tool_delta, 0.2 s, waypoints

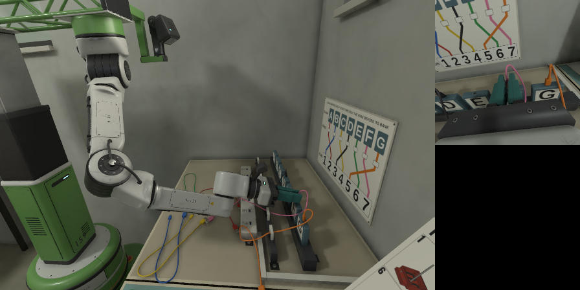R 223 392 530, 97 23 -7, -7 0 -100, 10. Base. Camera 514, -2 36 93, 100 6 0

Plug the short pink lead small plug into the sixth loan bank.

R494501501500499500490 B500500500
